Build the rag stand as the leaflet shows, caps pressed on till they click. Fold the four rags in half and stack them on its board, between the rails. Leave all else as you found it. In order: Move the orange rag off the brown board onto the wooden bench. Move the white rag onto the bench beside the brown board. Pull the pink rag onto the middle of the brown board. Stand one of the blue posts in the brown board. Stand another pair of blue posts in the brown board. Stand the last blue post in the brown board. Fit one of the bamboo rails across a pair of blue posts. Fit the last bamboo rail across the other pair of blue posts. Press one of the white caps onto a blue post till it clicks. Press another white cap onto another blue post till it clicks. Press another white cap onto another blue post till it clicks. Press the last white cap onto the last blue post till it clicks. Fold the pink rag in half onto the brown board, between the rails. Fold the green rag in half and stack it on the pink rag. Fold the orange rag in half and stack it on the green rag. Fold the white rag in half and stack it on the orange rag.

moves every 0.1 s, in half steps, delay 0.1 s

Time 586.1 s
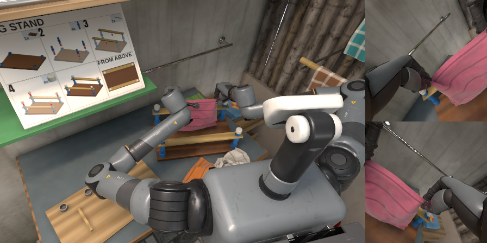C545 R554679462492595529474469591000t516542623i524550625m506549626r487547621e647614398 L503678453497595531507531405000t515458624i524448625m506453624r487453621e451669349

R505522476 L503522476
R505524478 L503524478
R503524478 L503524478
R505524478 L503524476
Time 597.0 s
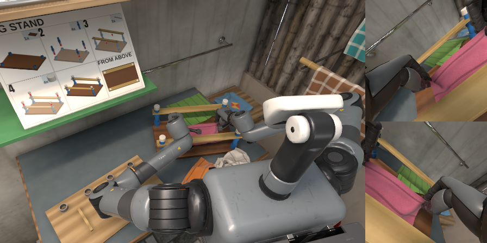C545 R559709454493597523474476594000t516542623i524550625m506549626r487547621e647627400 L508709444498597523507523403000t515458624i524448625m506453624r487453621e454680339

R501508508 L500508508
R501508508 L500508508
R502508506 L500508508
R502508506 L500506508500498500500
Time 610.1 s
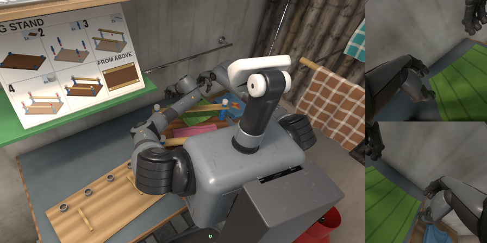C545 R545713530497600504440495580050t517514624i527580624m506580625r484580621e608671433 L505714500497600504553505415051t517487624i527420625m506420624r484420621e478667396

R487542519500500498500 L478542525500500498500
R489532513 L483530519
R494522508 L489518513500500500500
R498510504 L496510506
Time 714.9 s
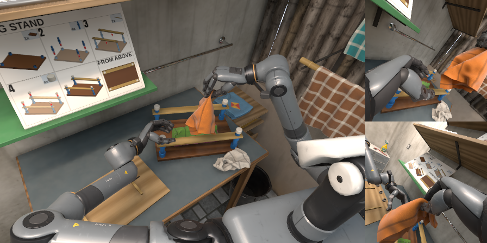C545 R531627409454588507413453515000t516537624i524550625m506553626r487548621e624667381 L501673404594528517515510402044t517483623i526423624m506423624r485423621e438630293

R500498500500476500500 L501496510500504492500
R500498500500480500500 L501498510500504492500
R502498500500484500500 L501498508
R502498498500490500500 L500498504500502496500
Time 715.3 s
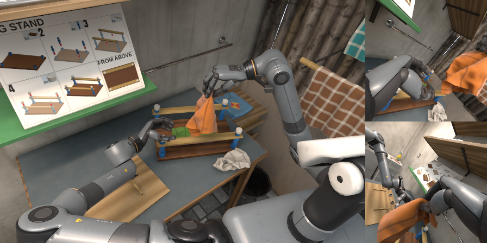C545 R531627409453588499412453499000t516537624i524550625m506553626r487548621e622665382 L501672406596522514512509401044t517483623i526423624m506423624r485423621e439631296

R502500498500496500500 L500498500
R500500500500498500500
R500500500
hold
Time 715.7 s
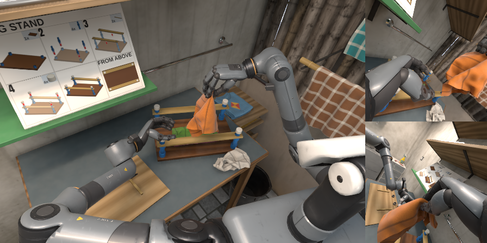C545 R532627409453588497412453495000t516537624i524550625m506552626r487548621e621665382 L501671407597520513512509401044t517483623i526423624m506423624r485423621e439632297

hold
hold
L500500500
hold
hold
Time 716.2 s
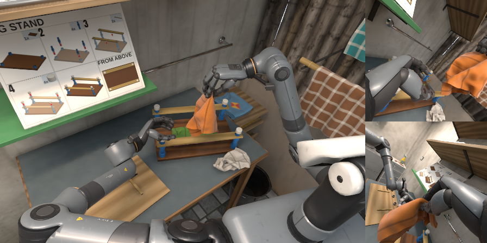C545 R532627409453588497412453495000t516537624i524550625m506552626r487548621e621665382 L501672407597520513512509401044t517483623i526423624m506423624r485423621e439632297

hold
hold
hold
L508500497494500500500
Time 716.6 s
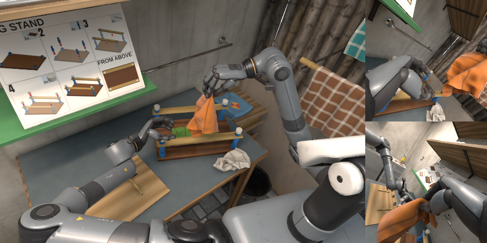C545 R532627409453588497412453495000t516537624i524550625m506552626r487548621e621665382 L501672407597520513512509401044t517483623i526423624m506423624r485423621e439632297

L516502495488498499500
L527502492484496499500
L533502490480496499500
L533502488480498497500
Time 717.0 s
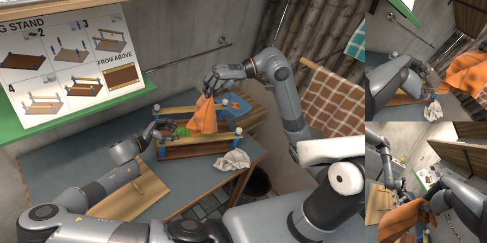C545 R532627409453588497412453495000t516537624i524550625m506552626r487548621e621665382 L505672406597521513514500401044t517483623i526423624m506423624r485423621e439631296

L529502490482498497500
L520502493486498499500
L514502495490498499500
hold
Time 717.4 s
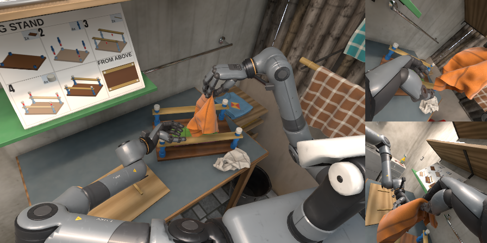C545 R532627409453588497412453495000t516537624i524550625m506552626r487548621e621665382 L511673404597521512515487402044t517483623i526423624m506423624r485423621e439629296

hold
hold
hold
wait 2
L506498500498502500500
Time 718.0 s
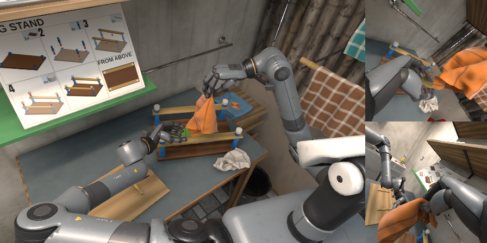C545 R532627409453588497412453495000t516537624i524550625m506552626r487548621e621665382 L511673404597521512515486402044t517483623i526423624m506423624r485423621e439629296

L514498499498506500500
L522500499498508500500
L528500500496508500500
L528498500496508500500
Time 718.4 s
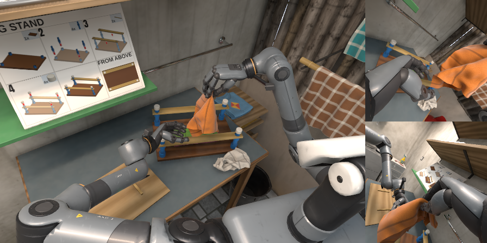C545 R532627409453588497412453495000t516537624i524550625m506552626r487548621e621665382 L514672404597521509512485402044t517483623i526423624m506423624r485423621e439628298

L522498499498506500500
L516500501498506500500
L512500501
L508498500500502500500
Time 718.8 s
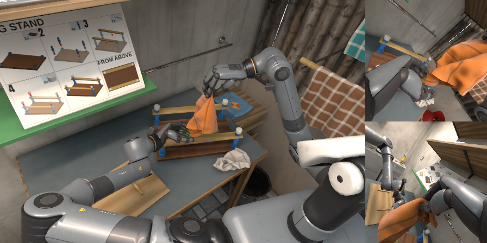C545 R532627409453588497412453495000t516537624i524550625m506552626r487548621e621665382 L519672404598521503506482402044t517483623i526423624m506423624r485423621e440627302

hold
hold
L500500498
hold
hold
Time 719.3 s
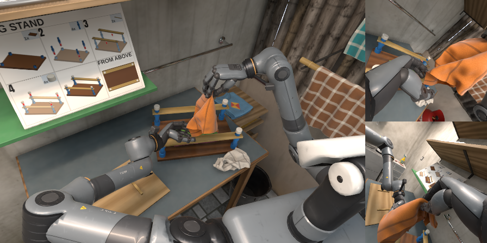C545 R532627409453588497412453495000t516537624i524550625m506552626r487548621e621665382 L520672403598521502506482402044t517483623i526423624m506423624r485423621e440628302

Lt500496500i500502500m500502500r500503500
Lt500494500i500504500m500505500r500505500
Lt500494500i500504500r500505500
Lt500496500i500504500m500505500r500505500
Lt500496500i500504500m500505500r500506500
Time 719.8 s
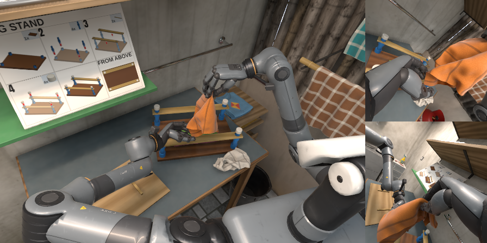C545 R532627409453588497412453495000t516537624i524550625m506552626r487548621e621665382 L520672403598521502506482402034t517478623i526426624m506427624r485428621e440628302

Li500504500m500505500r500506500
Lt500496500i500504500m500505500r501506500
Lt500496500i500504500m500505500r501506500
Lt500496500i500504500m500505500r501506500
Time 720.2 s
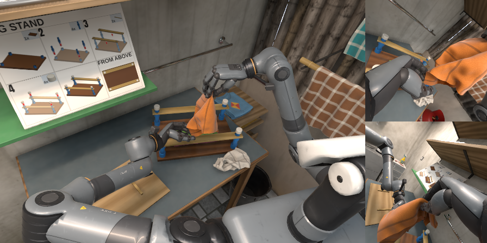C545 R532627409453588497412453495000t516537624i524550625m506552626r487548621e621665382 L520672403598521502506482402023t517473624i525432624m506434624r486436621e440628302

Lt500496500i500504500m500505500r501506500
Lt500496500i500504500m500505500r501506500
Lt500496500i500504500m500505500r501506500
Lt500495500i500504500m500505500r501506500
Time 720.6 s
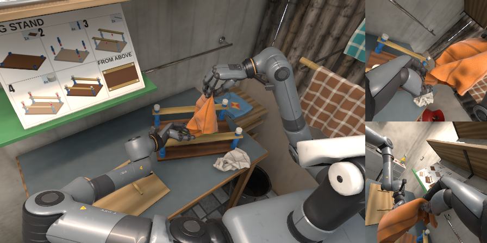C545 R532627409453588497412453495000t516537624i524550625m506552626r487548621e621665382 L520672403598521502506482402014t517469624i525436624m506440624r487443621e440628302

Lt500495500i500504500m500505500
Lt500495500i500504500m500505500r500503499
Lt500495500i500504500m500505500
Lt500495500i500504500m500505500r500504500
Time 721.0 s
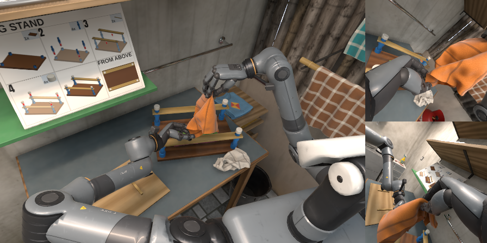C545 R532627409453588497412453495000t516537624i524550625m506552626r487548621e621665382 L520672403598521502506482402003t517463624i525441624m506446625r487448621e440628302

Lt500495500i500504500m500505500r500504500
Lt500494500i500505500m500505500
Li499506500m500505499
Lt500497498i499507499
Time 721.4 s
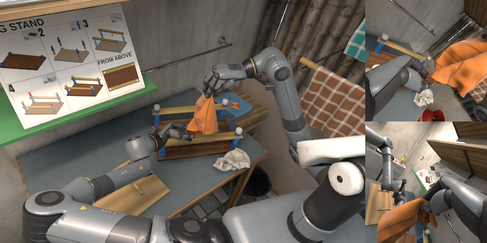C545 R532627409453588497412453495000t516537624i524550625m506552626r487548621e621665382 L520672403598521502506482402000t517462625i524444626m506449627r487452621e440628302

Lt500497498i499508498
Lt502482494i499509496m500507496
Lt503470489i499513494m500509495
Lt505462484i499517492m500512494
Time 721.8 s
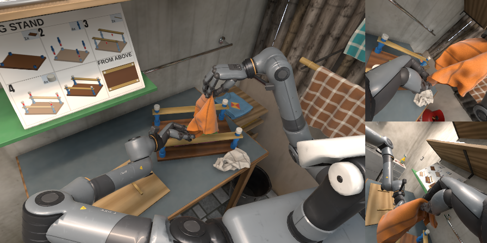C545 R532627409453588497412453495000t516537624i524550625m506552626r487548621e621665382 L520672403598521502506482402000t516463625i524448625m506450626r487452621e440628302

Lm500512493
L500500500
hold
hold
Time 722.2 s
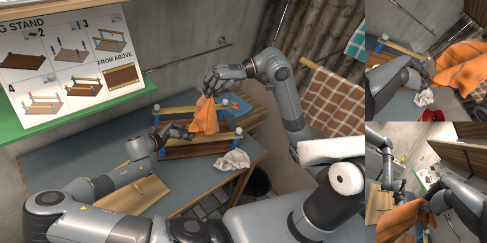C545 R532627409453588497412453495000t516537624i524550625m506552626r487548621e621665382 L520672404598521502506482402000t517458624i524444626m506450626r487452621e440628302

Li498522490
hold
hold
hold
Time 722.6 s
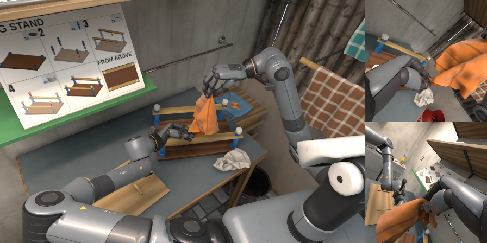C545 R532627409453588497412453495000t516537624i524550625m506552626r487548621e621665382 L520672403598521502506482402000t517458624i524444626m506450626r487452621e440628302

hold
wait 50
R506500502500502500500 L500496500506498500500
R514502507500506498500 L498494500514498501500
R523504511500510498500 L496492502522496503500
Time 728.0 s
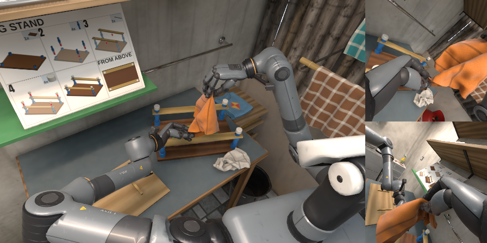C545 R532627409453588497412453496000t516537624i524550625m506552626r487548621e622665382 L520672404598521504507486401000t517458624i524444626m506450626r487452621e439629301

R529504516500512498500 L496488502528494504500
R531504518500512498500 L496488502532494504500
R531506518498512498500 L496488502532494504500
R531508518494512498500 L496486504532494504500
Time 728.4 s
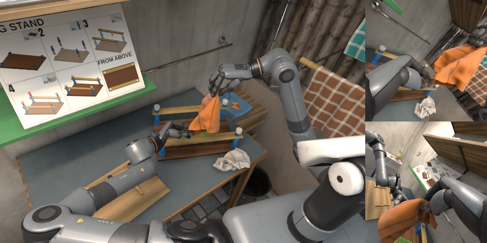C545 R538628413454589501411454503000t516537624i524550625m506552626r487548621e626666381 L519670404597522511510504401000t517458624i524444626m506450626r487452621e439636297

R529510518492510498500 L496484504530492506500
R529512518492510498500 L496480506527492510500
R531510516492512500500 L498474506525492516500
R531510516492512500500 L500468506517490521500
